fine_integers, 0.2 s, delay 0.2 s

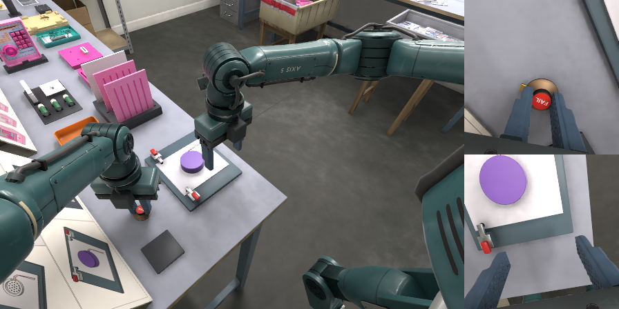R 464 -2 898, -1 1 -100, -1 -100 -1, 74. L 522 190 821, 0 -1 -100, -70 -71 1, 20. Base. Camera 203 251 1328, 44 -47 -76, -70 -71 4
46357,-238,89831,-31356,150,85,7374,52200,19008,82150,28966,-11929,10,2034,0,0,0

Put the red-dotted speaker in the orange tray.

46379,-212,89803,-31358,134,160,7374,52296,19035,83650,28972,-11931,1,7,-6,-1,0
